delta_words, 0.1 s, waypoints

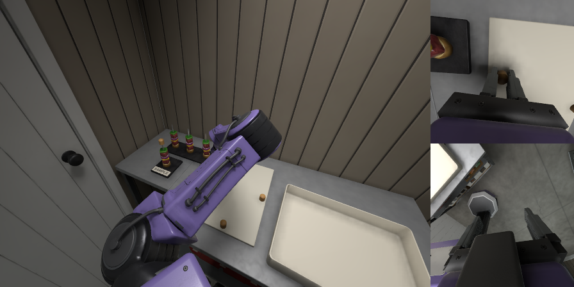R 497 263 -231, 0 100 0, 58 0 -82, 94. L 42 579 604, 11 98 18, 85 0 -52, 23. Base. Head 55 36. Camera 620, 0 59 81, 100 0 0

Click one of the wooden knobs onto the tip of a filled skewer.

R near 1 L left 14 up 93 away 15 cw 7 close 10 B500500500 E495498
